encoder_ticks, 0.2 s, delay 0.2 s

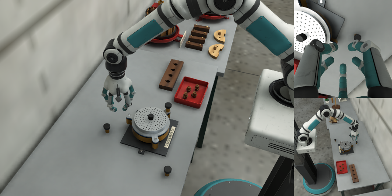R joints -12 46 86 0 48 37, 653 127 161, -1 0 -100, 91 -42 0, 48, tips 0 -32 147, 30 -10 147, 18 26 147, -19 26 146, -30 -10 146. Torso joints 833. Base. Camera 230 870 1010, 27 -67 -69, -92 -39 2
1911,2570,3032,2047,2594,2468,48,0,-32,147,30,-10,147,18,26,147,-19,26,146,-30,-10,146,833,0,0,2048

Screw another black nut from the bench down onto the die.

1887,2681,2873,2046,2634,2002,48,0,-33,146,30,-10,147,19,26,147,-19,26,147,-30,-10,146,833,0,0,2048
